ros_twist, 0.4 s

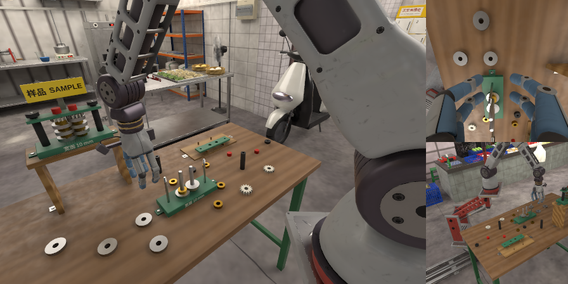R 728 -243 143, -2 -1 -100, 67 -74 0, 46, tips 18 -31 146, 18 31 147, -18 31 146, -18 -31 147. Base. Camera 501 223 516, 5 -87 -49, -100 -5 -2

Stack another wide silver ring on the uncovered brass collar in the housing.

twist: {linear: {x: 0.197, y: 0.117, z: -0.054}, angular: {x: 0.00, y: 0.00, z: 0.00}}
gripper: {position: 0.046}
thumb: {thumb_x: 0.000, thumb_y: 0.000, thumb_z: 0.000}
index: {index_x: 0.000, index_y: 0.000, index_z: 0.000}
middle: {middle_x: 0.000, middle_y: 0.000, middle_z: 0.000}
ring: {ring_x: 0.000, ring_y: 0.000, ring_z: 0.000}
cmd_vel: {linear: {x: 0.000, y: 0.000}, angular: {z: 0.000}}
